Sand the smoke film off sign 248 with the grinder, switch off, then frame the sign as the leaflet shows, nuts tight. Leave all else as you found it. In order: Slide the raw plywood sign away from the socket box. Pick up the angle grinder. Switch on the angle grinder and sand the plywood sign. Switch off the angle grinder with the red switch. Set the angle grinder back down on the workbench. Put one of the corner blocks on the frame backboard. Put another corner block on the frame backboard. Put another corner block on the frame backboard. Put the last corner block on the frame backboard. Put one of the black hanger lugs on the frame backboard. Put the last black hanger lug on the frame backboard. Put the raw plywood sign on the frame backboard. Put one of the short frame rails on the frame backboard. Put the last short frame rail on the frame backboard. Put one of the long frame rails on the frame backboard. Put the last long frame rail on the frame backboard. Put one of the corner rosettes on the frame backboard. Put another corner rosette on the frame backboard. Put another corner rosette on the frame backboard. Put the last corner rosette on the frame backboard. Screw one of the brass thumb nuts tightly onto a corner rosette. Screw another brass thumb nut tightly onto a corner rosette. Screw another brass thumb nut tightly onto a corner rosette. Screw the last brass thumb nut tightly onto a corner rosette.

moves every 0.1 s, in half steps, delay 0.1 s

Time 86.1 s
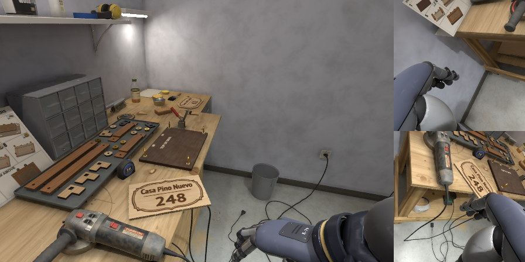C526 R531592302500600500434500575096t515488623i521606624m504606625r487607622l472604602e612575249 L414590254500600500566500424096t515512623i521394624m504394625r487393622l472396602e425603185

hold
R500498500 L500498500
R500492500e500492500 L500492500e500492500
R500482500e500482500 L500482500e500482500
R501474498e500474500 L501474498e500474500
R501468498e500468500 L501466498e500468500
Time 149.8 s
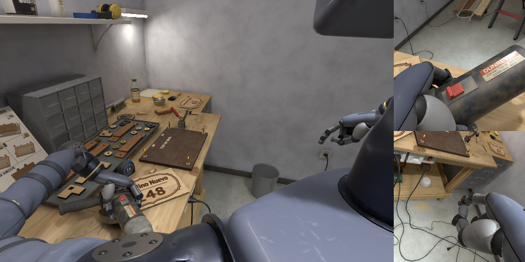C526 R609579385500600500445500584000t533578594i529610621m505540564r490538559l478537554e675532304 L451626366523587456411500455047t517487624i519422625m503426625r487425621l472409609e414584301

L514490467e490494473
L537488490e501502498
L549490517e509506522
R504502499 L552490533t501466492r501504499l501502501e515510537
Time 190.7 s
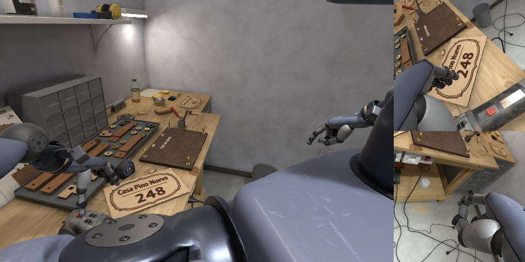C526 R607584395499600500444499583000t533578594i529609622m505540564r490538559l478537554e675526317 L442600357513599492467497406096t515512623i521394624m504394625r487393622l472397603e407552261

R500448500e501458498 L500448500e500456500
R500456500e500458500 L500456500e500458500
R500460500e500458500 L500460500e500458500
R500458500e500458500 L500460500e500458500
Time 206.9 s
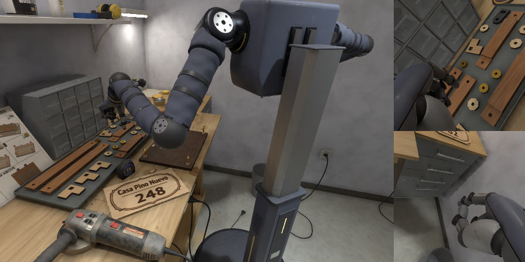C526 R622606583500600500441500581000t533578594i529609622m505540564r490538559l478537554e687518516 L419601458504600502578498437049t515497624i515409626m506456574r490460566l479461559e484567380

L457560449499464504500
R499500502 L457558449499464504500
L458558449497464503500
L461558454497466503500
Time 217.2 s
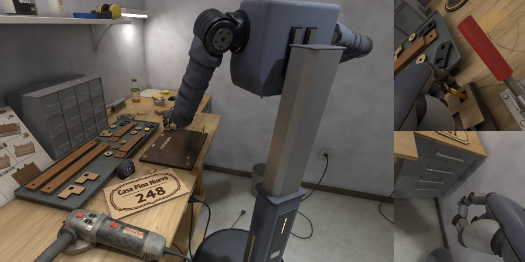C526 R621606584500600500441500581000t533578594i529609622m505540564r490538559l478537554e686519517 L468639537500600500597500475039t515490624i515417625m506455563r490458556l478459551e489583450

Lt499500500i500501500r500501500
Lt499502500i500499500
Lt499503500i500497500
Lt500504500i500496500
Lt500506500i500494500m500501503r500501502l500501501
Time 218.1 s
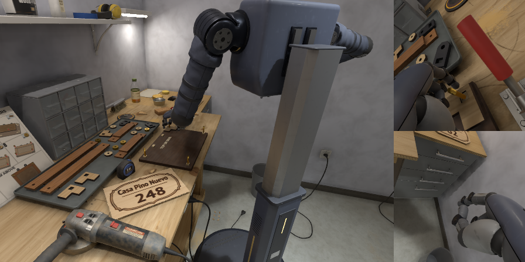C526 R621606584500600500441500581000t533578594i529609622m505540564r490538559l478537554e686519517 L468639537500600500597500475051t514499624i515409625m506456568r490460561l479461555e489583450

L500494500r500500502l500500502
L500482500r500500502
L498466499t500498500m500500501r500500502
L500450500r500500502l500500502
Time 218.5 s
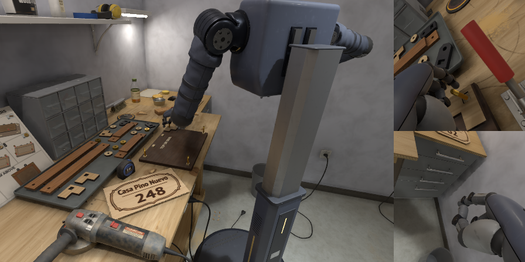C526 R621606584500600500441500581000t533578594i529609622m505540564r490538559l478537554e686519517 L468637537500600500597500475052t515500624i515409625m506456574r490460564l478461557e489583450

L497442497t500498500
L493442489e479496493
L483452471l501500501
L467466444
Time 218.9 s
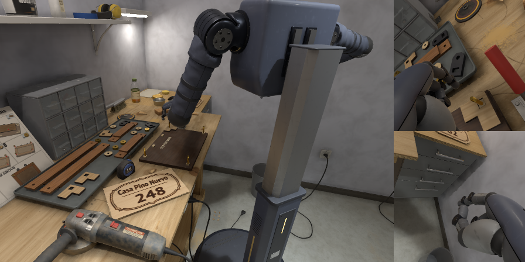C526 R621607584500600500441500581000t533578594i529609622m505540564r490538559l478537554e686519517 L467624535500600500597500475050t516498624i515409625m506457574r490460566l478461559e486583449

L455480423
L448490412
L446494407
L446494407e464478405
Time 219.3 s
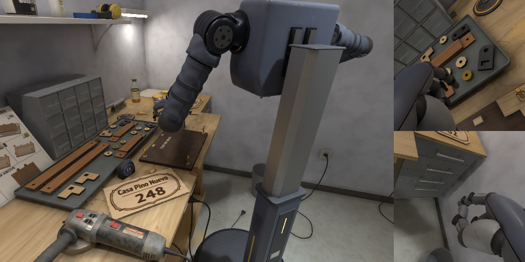C526 R621606584500600500441500581000t533578594i529609622m505540564r490538559l478537554e686519517 L456620518500600500597500475050t515498624i515409625m506457574r490460566l479461559e479582433

L446494407e464470405
L446494407e467466406
L446494407e474460406
L446496407e477452409
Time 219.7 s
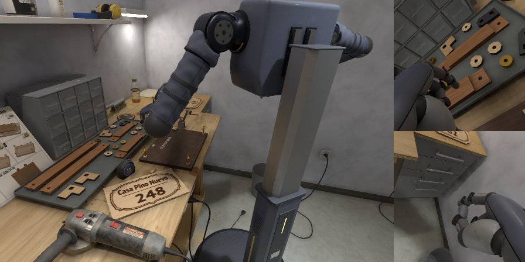C526 R621607584500600500441500581000t533578594i529609622m505540564r490538559l478537554e686519517 L444619497500600500597500475050t515498624i515409625m506457574r490460566l479461559e471576412

L446498407e481446411
L446498407e484442414
L447500409e491438418
L447502409500498500500e497436425
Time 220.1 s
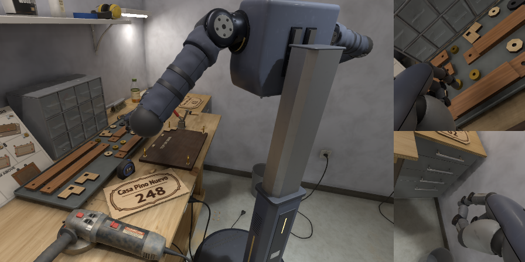C526 R621607584500600500441500581000t533578594i529609622m505540564r490538559l478537554e686519517 L432618476500600500597500475050t515498624i515409625m506457574r490460566l479461559e467564391

L446502407
L446504407
L446506407
L446506407
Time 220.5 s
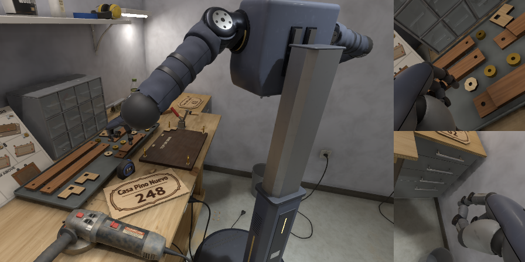C526 R621606584500600500441500581000t533578594i529609622m505540564r490538559l478537554e686519517 L420619456500600500597500475050t515498624i515409625m506457574r490460566l479461559e467551376

L446506407
L446506407e532480464
L446504407e545504474
L446504407e546516482
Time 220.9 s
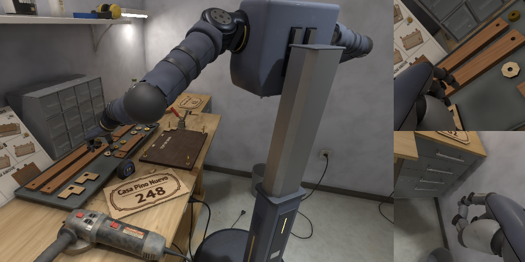C526 R621607584500600500441500581000t533578594i529609622m505540564r490538559l478537554e686519517 L408620435500600500597500475050t515498624i515409625m506457574r490460566l479461559e473543366

L457512423e536522494
L475526455e522526504
L490526481
hold
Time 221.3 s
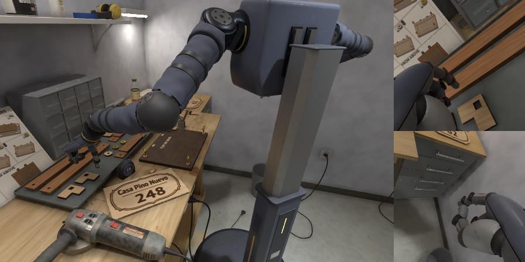C526 R621606584500600500441500581000t533578594i529609622m505540564r490538559l478537554e686519517 L400624421500600500597500475050t515498624i515409625m506457574r490460566l479461559e480547365

hold
L502500501
hold
L500506500
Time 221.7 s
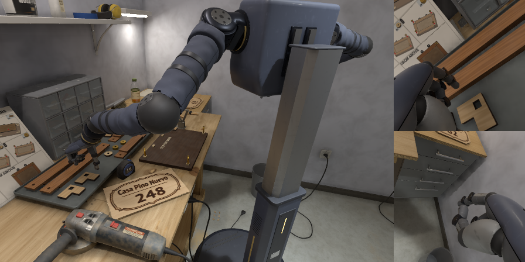C526 R621606584500600500441500581000t533578594i529609622m505540564r490538559l478537554e686519517 L400625421500600500597500475050t515498624i515409625m506457574r490460566l479461559e480548365

L500518500
L500532500
L500542500502498501500
L501542498
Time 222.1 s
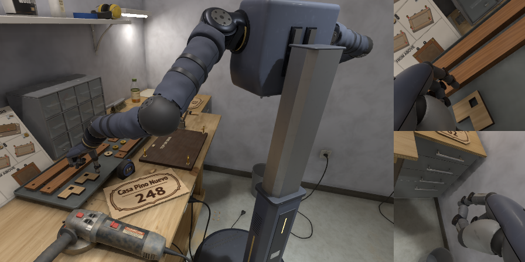C526 R621606584500600500441500581000t533578594i529609622m505540564r490538559l478537554e686519517 L400630421500600500597500476050t515498624i515409625m506457574r490460566l479461559e480550366

L500532500
L500522500
L500518500
L500512500
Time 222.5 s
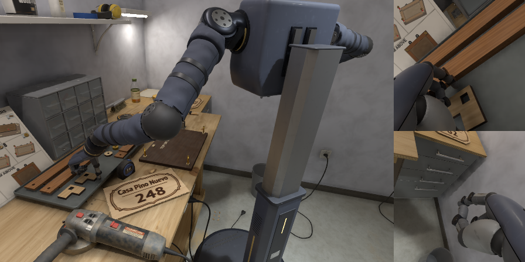C526 R621606584500600500441500581000t533578594i529609622m505540564r490538559l478537554e686519517 L400637421500600500597500476050t515498624i515409625m506457574r490460566l479461559e481554369

L500504500
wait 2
Lt500492500i500509500
Lt500488500i500513500
Lt500488500
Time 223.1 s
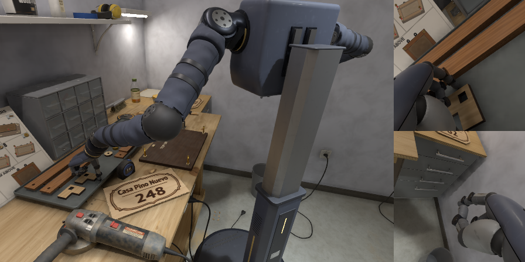C526 R621606584500600500441500581000t533578594i529609622m505540564r490538559l478537554e686519517 L400638421500600500597500476048t515497624i515411625m506457574r490460566l479461559e481555370

Lt500501500i500501500
Lt500497500i501504500r500500499
Lt500492500i501509500m500500497r500500497l500500498
Lt500488499i501512499
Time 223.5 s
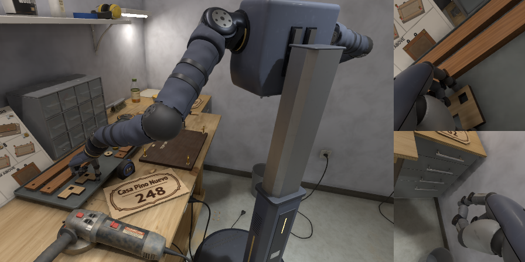C526 R621606584500600500441500581000t533578594i529609622m505540564r490538559l478537554e686519517 L400638421500600500597501476040t515492624i515417625m506457574r490460566l479461559e481555370

Lm500500497r500500497l501500497
Lt501488499i501512499m500500497r500500497l501499497
Lm500500497r500500497
Lm500500497r500500497l500500498
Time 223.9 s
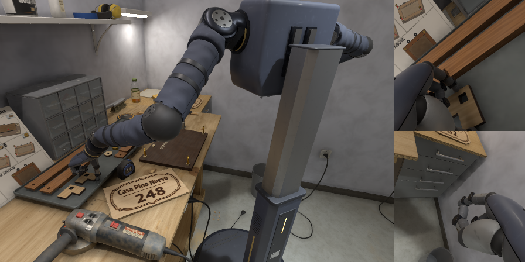C526 R621606584500600500441500581000t533578594i529609622m505540564r490538559l478537554e686519517 L400638421499600500597501476039t515491624i515418625m506456570r490460562l479461556e481555370

Lm500500497r500500497l500500498
hold
L500498500m500500497r500499498l500499498
L500494500
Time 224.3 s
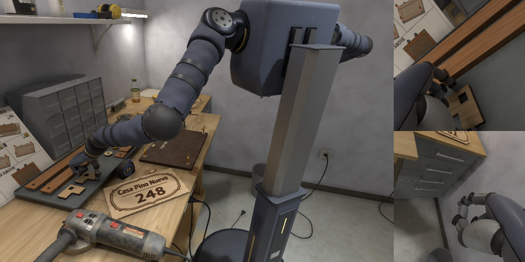C526 R621606584500600500441500581000t533578594i529609622m505540564r490538559l478537554e686519517 L400638421499600500597501476039t516491624i515418625m506456566r491460559l479460553e481555370

L500488500
L500480500m500499498r499499499l500499499
L500470500
L500458500
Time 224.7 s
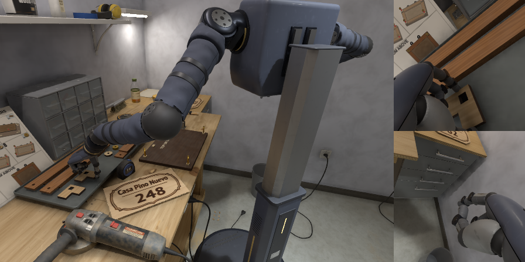C526 R621606584500600500441500581000t533578594i529609622m505540564r490538559l478537554e686519517 L400634421500600500597501476039t516491624i515418625m506456564r490459557l479459552e481554369

L508448507501502498500m500499499r500499499l500499499
L522442521501508498500
L541452540498518499500e515490486
L559474561498526499500e519506494
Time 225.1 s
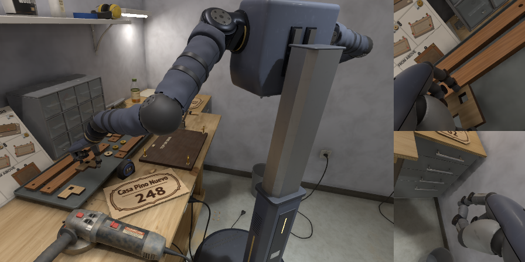C526 R621606584500600500441500581000t533578594i529609622m505540564r490538559l478537554e686519517 L403623424500600500596500472039t516491624i515418625m506455562r490458556l478458551e482548365

L570490571500530500500
L573496575500532500500
L575496575501532498500
L575496575501534498500
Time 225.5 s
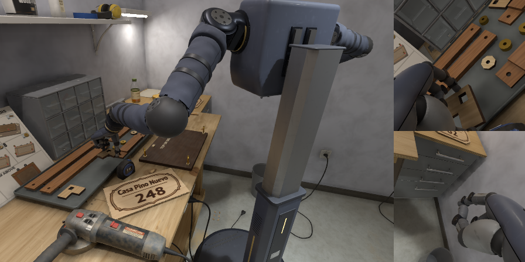C526 R621606584500600500441500581000t533578594i529609622m505540564r490538559l478537554e686519517 L419620440500600500587500451039t516491624i515418625m506455562r490458556l478458551e485549364

L574496573503534499500
L574494573502532501500
L575494575500532500500e477508517
L575496575501532498500e469510523
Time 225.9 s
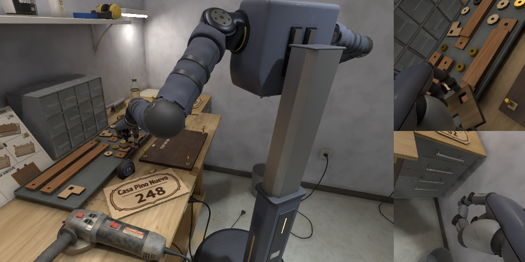C526 R621606584500600500441500581000t533578594i529609622m505540564r490538559l478537554e686519517 L436619456499600500572500430039t516491624i515418625m506455562r490458556l478458551e483551366

L573496575501532498500e471516528
L572498574500532500500e471522534
L573500575500532500500e471526541
L575500575501532498500e471530547
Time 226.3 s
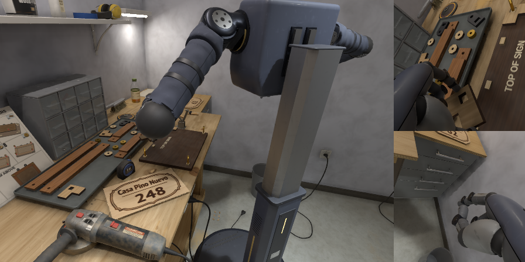C526 R621606584500600500441500581000t533578594i529609622m505540564r490538559l478537554e686519517 L452619473499600500552500415039t516491624i515418625m506455562r490458556l478458551e477555372

L574500573501532498500
L574502573501532498500
L573504575501532498500
L573504575502532501500
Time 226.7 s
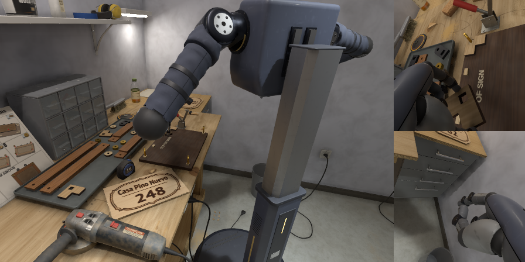C526 R621606584500600500441500581000t533578594i529609622m505540564r490538559l478537554e686519517 L469619490500600500530500404039t516491624i515418625m506455562r490458556l478458551e471563384

L573504575502532501500
L573504575501532498500
L573504575501532498500
L573504575501532498500
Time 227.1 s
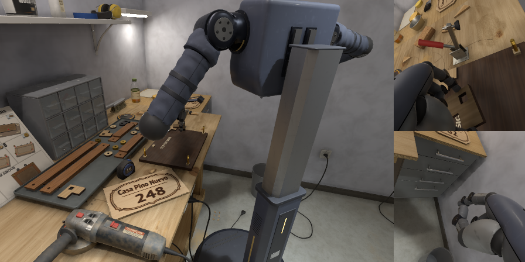C526 R621606584500600500441500581000t533578594i529609622m505540564r490538559l478537554e686519517 L488620508499600500502500400039t516491624i515418625m506455562r490458556l478458551e471574406

L576504573501532498500
L574504573501532498500
L561510562501526498500
L538520537502516501500
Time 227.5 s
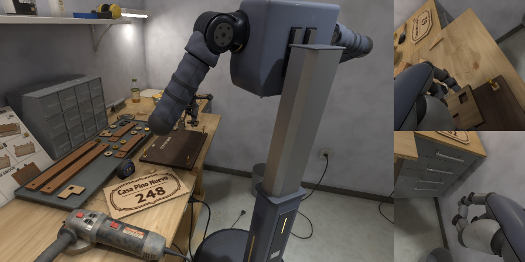C526 R621606584500600500441500581000t533578594i529609622m505540564r490538559l478537554e686519517 L502621523500600500481500402039t516491624i515418625m506455562r490458556l478458551e473579421

L516520514502508501500
L503510503
hold
hold
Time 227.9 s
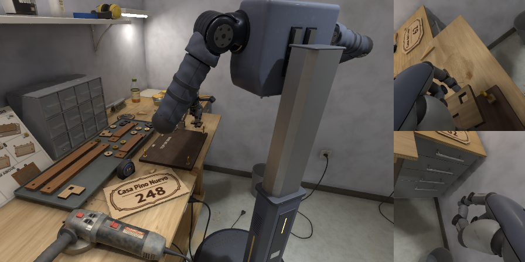C526 R621606584500600500441500581000t533578594i529609622m505540564r490538559l478537554e686519517 L506625526500600500475500403039t516491624i515418625m506455562r490458556l478458551e475580427

hold
L521500495500496500500
L539500491
L537502492500496500500
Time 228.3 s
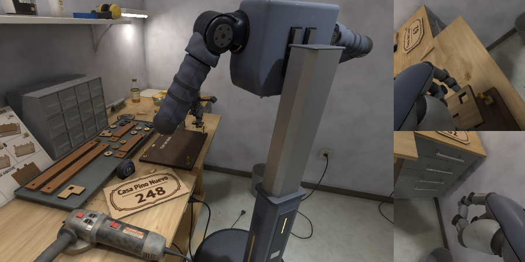C526 R621607584500600500441500581000t533578594i529609622m505540564r490538559l478537554e686519517 L509625525500600500477500403039t516491624i515418625m506455562r490458556l478458551e476581427

L521506495
L510516497
L500526500
L498536499
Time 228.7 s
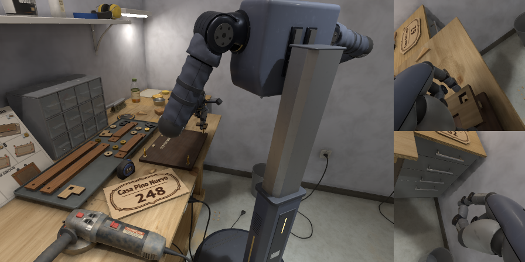C526 R621606584500600500441500581000t533578594i529609622m505540564r490538559l478537554e686519517 L513627525500600500478500402039t516491624i515418625m506455562r490458556l478458551e480583426

L500542500
L501532498
L501516498
L500506500
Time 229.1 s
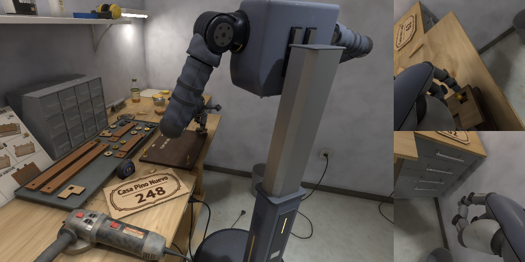C526 R621606584500600500441500581000t533578594i529609622m505540564r490538559l478537554e686519517 L513635524500600500478500402039t516491624i515418625m506455562r490458556l478458551e482583425

hold
hold
L500500500
hold
L500506500
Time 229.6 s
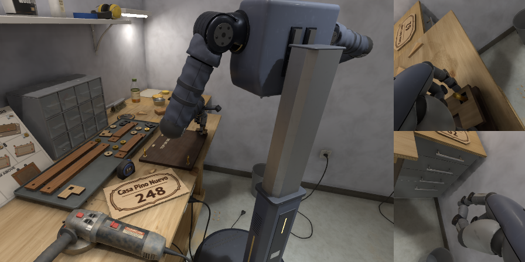C526 R621606584500600500441500581000t533578594i529609622m505540564r490538559l478537554e686519517 L513635525500600500478500402039t516491624i515418625m506455562r490458556l478458551e482584425

L500512500
L500514500
L500514500
L501510498498500499500
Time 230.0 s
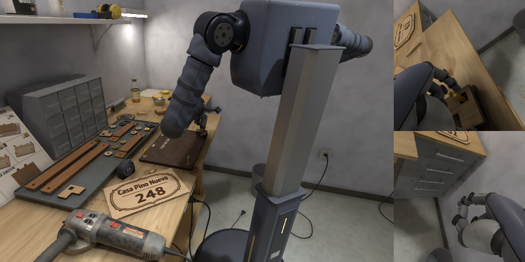C526 R621606584500600500441500581000t533578594i529609622m505540564r490538559l478537554e686519517 L513637525500600500478500402040t516491624i515418625m506455562r490458556l478458551e482584425

hold
Lt502488500i500512499r500499499
hold
hold
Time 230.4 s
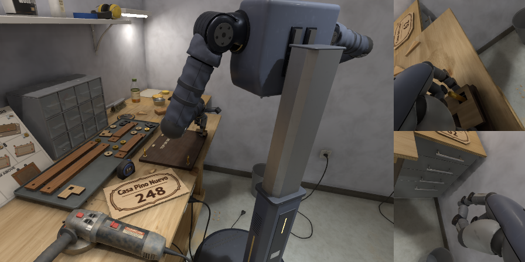C526 R621606584500600500441500581000t533578594i529609622m505540564r490538559l478537554e686519517 L513638525500600500478500402040t516492624i515418625m506455562r490457556l478458551e482584425

L498498499500500500500
L498492499
L500488500
L500486500
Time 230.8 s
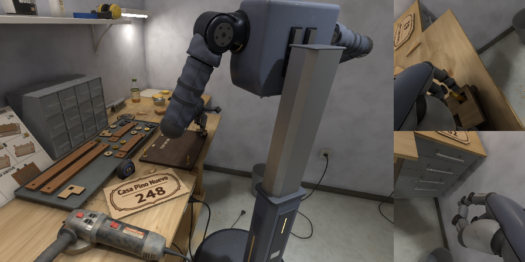C526 R621607584500600500441500581000t533578594i529609622m505540564r490538559l478537554e686519517 L513637525500600500478500402040t517491625i514418625m506455562r490457556l478458551e482584425

Lt499487499
hold
hold
L497502501500506500500
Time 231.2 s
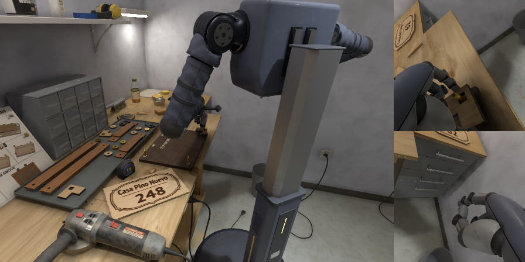C526 R621606584500600500441500581000t533578594i529609622m505540564r490538559l478537554e686519517 L513635525500600500478500402039t516491624i514418625m506455562r490457556l478458551e482584425

L497504501500512500500
L497504501500510500500
L497504501
L500504500
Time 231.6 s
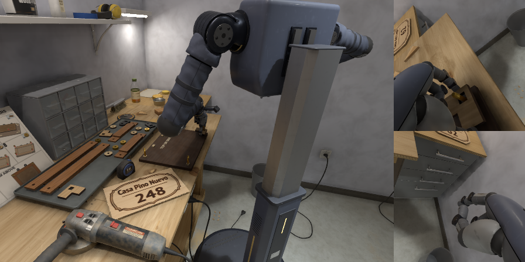C526 R621606584500600500441500581000t533578594i529609622m505540564r490538559l478537554e686519517 L512636525500600500472500404039t516491624i514418625m506455562r490457556l478458551e479583426

L502504501
L500504500
L498504499
L498504499
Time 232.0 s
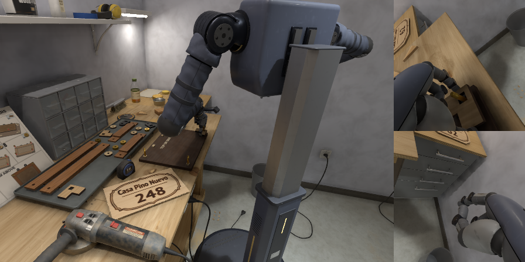C526 R621606584500600500441500581000t533578594i529609622m505540564r490538559l478537554e686519517 L512637525500600500472500404039t516491624i514418625m506455562r490457556l478458551e480583427

L499504497
L501502496
L503502497
L504502501t499488499i502512499
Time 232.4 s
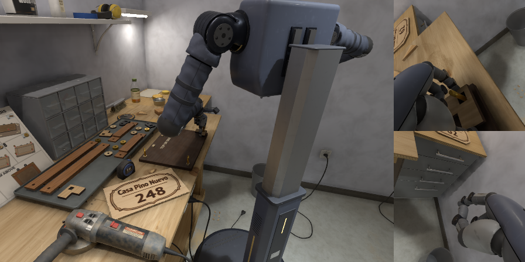C526 R621606584500600500441500581000t533578594i529609622m505540564r490538559l478537554e686519517 L512638525500600500472500404039t516491624i514418625m506455562r490457556l478458551e480583426

hold
L499502502
hold
L500506500
